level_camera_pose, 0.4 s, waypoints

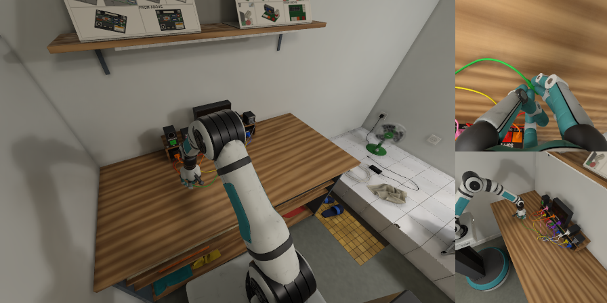R -194 782 584, -8 100 2, -97 -9 24, 21, tips 0 28 99, 14 -4 147, 10 10 148, -10 10 147, -14 -5 147. Base. Camera 835, 0 68 73, 100 0 0
R452696396492600502403491524021t500500500i500500500m500500500r500500500l500500500 B500500500

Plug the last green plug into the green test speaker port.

R453696401495600505425492565007t500500501m493499498r507498497
